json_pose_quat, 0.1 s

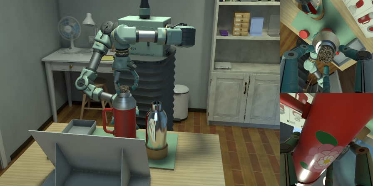R 515 93 124, 87 49 0, -49 87 0, 106, tips 0 -80 145, 35 36 146, -37 36 149. L 533 76 302, 0 0 -100, 100 -8 0, 76, tips 0 46 147, 40 -23 146, -40 -24 146. Base. Camera 1710 600 778, -87 -33 -36, -35 94 -1
{"right": {"position": [0.515, 0.093, 0.124], "rotation": [0.685, -0.180, 0.683, 0.179], "gripper": 0.106, "thumb": [0.000, -0.080, 0.145], "index": [0.035, 0.036, 0.146], "middle": [-0.037, 0.036, 0.149]}, "left": {"position": [0.533, 0.076, 0.302], "rotation": [0.000, 0.733, 0.680, -0.002], "gripper": 0.076, "thumb": [0.000, 0.046, 0.147], "index": [0.040, -0.023, 0.146], "middle": [-0.040, -0.024, 0.146]}, "base": [0.000, 0.000, 0.000]}

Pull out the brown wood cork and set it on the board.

{"right": {"position": [0.515, 0.093, 0.125], "rotation": [0.685, -0.180, 0.683, 0.178], "gripper": 0.091, "thumb": [0.001, -0.036, 0.149], "index": [0.007, 0.000, 0.134], "middle": [-0.011, 0.002, 0.140]}, "left": {"rotation": [0.001, 0.733, 0.680, -0.002], "gripper": 0.071, "thumb": [0.000, 0.041, 0.147], "index": [0.036, -0.021, 0.146], "middle": [-0.036, -0.021, 0.146]}}
